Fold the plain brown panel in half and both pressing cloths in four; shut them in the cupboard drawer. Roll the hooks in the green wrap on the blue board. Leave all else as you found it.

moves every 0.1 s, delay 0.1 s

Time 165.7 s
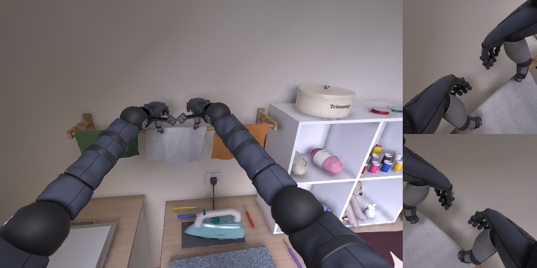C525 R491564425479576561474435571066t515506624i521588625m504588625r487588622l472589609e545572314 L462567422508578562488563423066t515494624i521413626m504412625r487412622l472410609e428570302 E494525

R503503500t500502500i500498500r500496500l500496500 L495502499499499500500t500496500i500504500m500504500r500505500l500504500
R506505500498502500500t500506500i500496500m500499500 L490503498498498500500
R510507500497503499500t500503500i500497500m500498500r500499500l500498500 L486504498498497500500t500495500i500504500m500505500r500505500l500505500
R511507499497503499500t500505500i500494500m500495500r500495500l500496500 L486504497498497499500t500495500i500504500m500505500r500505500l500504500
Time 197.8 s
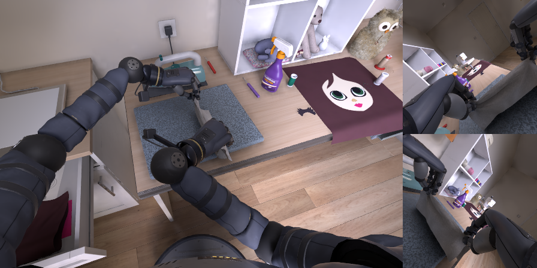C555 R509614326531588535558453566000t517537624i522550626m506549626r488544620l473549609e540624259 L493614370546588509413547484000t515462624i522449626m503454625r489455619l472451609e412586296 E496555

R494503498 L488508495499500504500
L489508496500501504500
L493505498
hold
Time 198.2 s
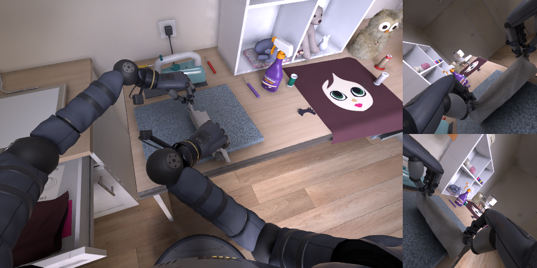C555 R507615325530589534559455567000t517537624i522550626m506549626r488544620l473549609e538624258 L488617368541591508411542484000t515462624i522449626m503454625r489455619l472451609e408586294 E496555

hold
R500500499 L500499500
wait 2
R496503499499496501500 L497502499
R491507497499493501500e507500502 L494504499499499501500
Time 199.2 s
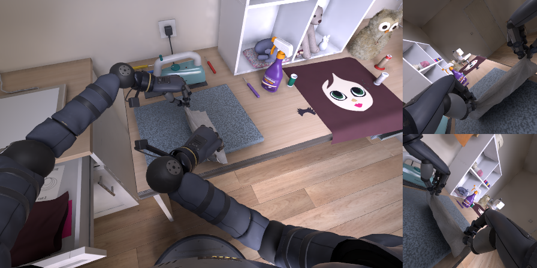C555 R502619324524591535551458575000t517537624i522550626m506549626r488544620l473549609e542625259 L484620367540591508410541483000t515462624i522449626m503454625r489455619l472451609e406587293 E496555

R490510497498496501500e504499505 L492508498
R490511497498498501500e499500502 L492510498499500502500
R490511497498499501500e497500500 L491511497499500502500
R490511497498500502500e496500500 L490511498500500503500
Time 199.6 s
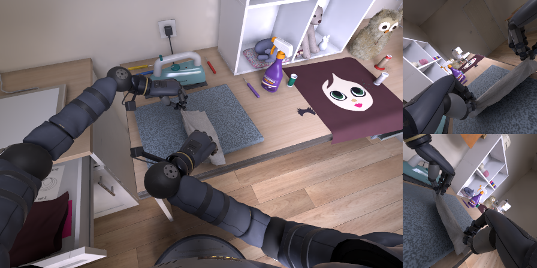C555 R497623323520592534548461579000t517537624i522550626m506549626r488544620l473549609e544624261 L481623366538592507410539482000t515462624i522449626m503454625r489455619l472451609e405587292 E496555

R491511497498500502500e496499500 L490512497500500503500
R491511498498500501500e496499500 L491512497
R490511498498500501500e496499501 L491511498499500502500
R491511497498500501500e496499501 L491510498499500503500
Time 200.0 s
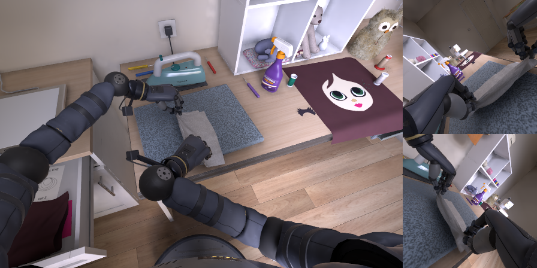C555 R493628322519593531548464580000t517537624i522550626m506549626r488544620l473549609e542624261 L476629365536593507408536482000t515462624i522449626m503454625r489455619l472451609e403588290 E496555

R495507498498500501500e498499501 L495506499
hold
L500500500
hold
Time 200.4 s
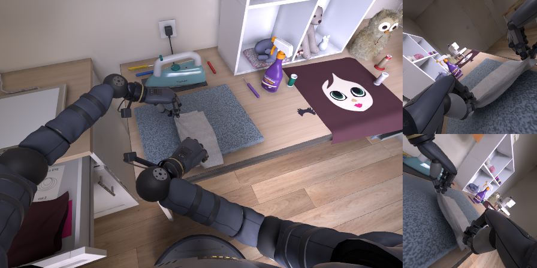C555 R491631321518594529549466580000t517537624i522550626m506549626r488544620l473549609e541624262 L475631364533594506408534482000t515462624i522449626m503454625r489455619l472451609e403588289 E496555

R499501500 L499501499
R497505499 L498505499500500501500
R496509498499500501500e501500502 L496509499500500502500
R495511498498500502500e502499504 L495511498500500502500
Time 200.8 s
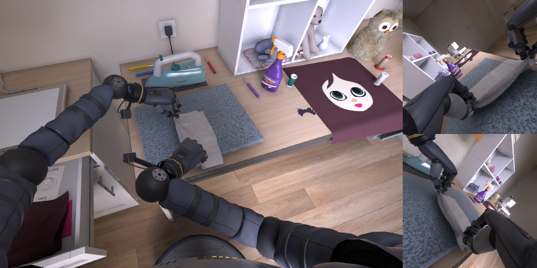C555 R490632321518594529549466580000t517537624i522550626m506549626r488544620l473549609e541624261 L474632364532594506407533482000t515462624i522449626m503454625r489455619l472451609e403589289 E496555

R495511499498500501500e501499504 L495511498500500502500
R495511498498500501500e500499502 L495511498499500502500
R495511498498500502500e500500502 L495511498499500502500
R495511498498500502500e500499503 L495511498500500503500
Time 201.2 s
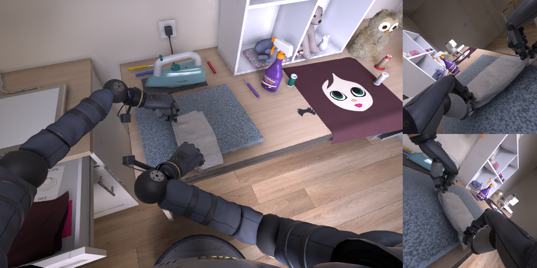C555 R488637320516595526550470581000t517537624i522550626m506549626r488544620l473549609e541623263 L471637363530595505406530481000t515462624i522449626m503454625r489455619l472451609e402590288 E496555

R495511498498500501500e500499503 L495511499500500503500
L497506499
R499502500499499500500 L499503499
L499501500
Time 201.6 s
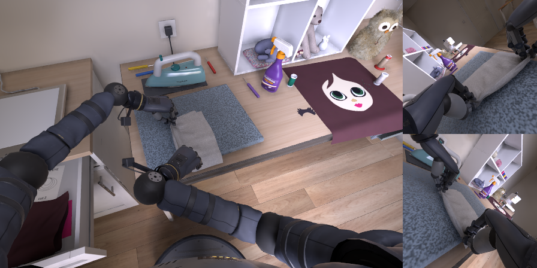C555 R486641319514596524550472582000t517537624i522550626m506549626r488544620l473549609e541623264 L470640363527596505406527481000t515462624i522449626m503454625r489455619l472451609e402590288 E496555

hold
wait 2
Rt501526489i498485493m499493496r500502500l499502500 Lt503476490i498516493m502505497r499497501l500499500
Rt500513495i499498498m499503498r500509501l499505500 Lt501489495i499504497m501496499r499492502l499494500
Rt499497499i501510499m499513500r498520503l499515501 Lt501504500i500489501m500486501r499483502l499485501
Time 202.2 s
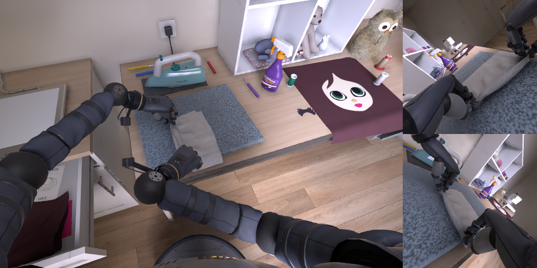C555 R486641320514596524549472582000t516537624i518551626m505549625r488545620l472550609e541623264 L470640363527596505406527481000t515462624i520449626m503453625r488454620l472450609e402590288 E496555

Rt499490501i502515501m500513500r500515501l500517500 Lt500510501i501485501m500484501r500487501l500487500
Rt498487502i501513500m499513501l501512500 Lt500513501i500487499m501484500r500491500l500491500
Rt499492501i501507500m500507500r501506499l501506499 Lt500508501i500494499m501492500r500493500l501494499
Rt500498500i501501499m500503500 Li500499499
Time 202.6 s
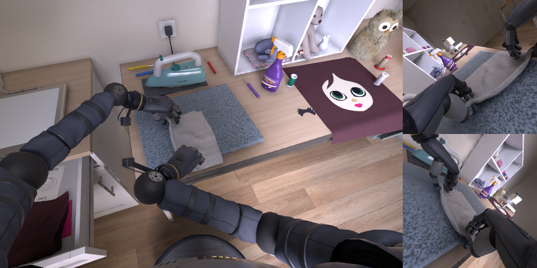C555 R486641319514596524549472582021t515529625i521566626m504565625r488562622l472567609e541623264 L470641363527596505406527481020t515469624i521434626m504435625r488438621l472436609e402590288 E496555

Ri500499500l500501500 Lt500503501
R500496499 L500497500500499500500t500503501m500501500l500499500
R500489499500498500500 L499489499500497500500
R499483499500496500500 L499483498500496500500t500501500e487492497
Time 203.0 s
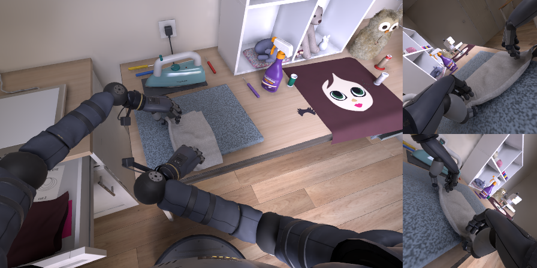C555 R486639319514596524549472583022t515528624i521565626m504566625r488566621l473568609e541623264 L469639363527596505406527480024t515473625i521434625m504435625r487434622l473432609e401590287 E496555

R499481498500495500500e499501498 L498481498500496500500t500499500e486490497
R500482498500495500500e498501494 L498481498500495500500
R500482498500495500500e498501495 L498481498500495499500
R504484499501493500500e507500502 L498484494501493499500
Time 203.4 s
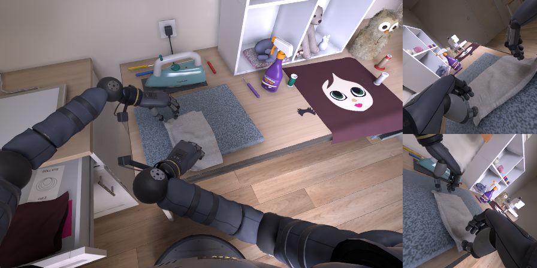C555 R486632319512596525543473586022t515528624i521565626m504566625r488566621l473568609e541623264 L469632362526596507407527474023t515472625i521434625m504435625r487434622l473432609e397587286 E496555

R512489501503490500500e522502503 L498490487502490497500
R518493502505488499500e533503500 L498493480503487496500
R520494502506487499500 L498494478503486495500
R520493502506487499500 L498493478503485495500
